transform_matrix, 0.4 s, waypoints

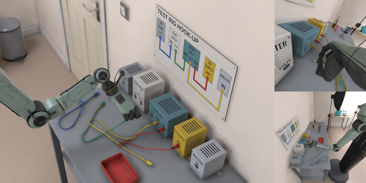R 654 -176 62, 26 -4 -97, 0 -100 4, 0, tips 22 41 128, 29 67 130, 8 53 77, -13 50 69. Base. Camera -99 -1202 1366, 45 59 -67, 80 -60 1
matrix: 0.966 -0.004 0.259 0.654 0.006 -0.999 -0.038 -0.176 0.259 0.039 -0.965 0.062; gripper: 0.000; thumb: 0.022 0.041 0.128; index: 0.029 0.067 0.130; middle: 0.008 0.053 0.077; ring: -0.013 0.050 0.069
base: 0.000 0.000 0.000

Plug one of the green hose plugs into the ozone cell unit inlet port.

matrix: 0.960 -0.124 0.253 0.658 -0.105 -0.991 -0.088 -0.210 0.261 0.057 -0.964 0.045; thumb: 0.026 0.062 0.117; index: 0.029 0.048 0.118; middle: 0.008 0.054 0.076; ring: -0.013 0.052 0.068
